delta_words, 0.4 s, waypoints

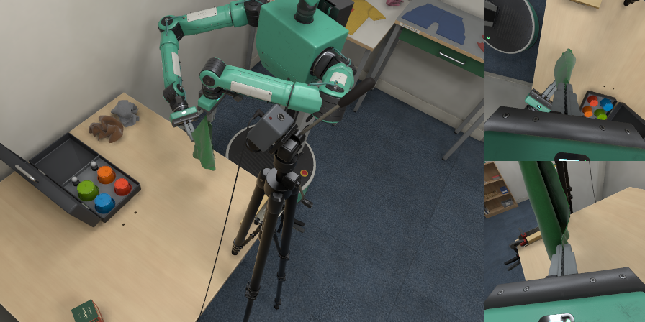R -72 1195 956, 45 37 -82, -88 0 -48, 2. L -4 998 897, 1 100 1, -49 1 -87, 2. Base. Camera 1418, 9 81 58, 99 -11 0

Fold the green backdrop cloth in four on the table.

R right 1 up 19 away 19 tipaway 9 ccw 4 tipleft 4 close 2 L left 13 down 1 near 8 cw 15 close 1 B500500500
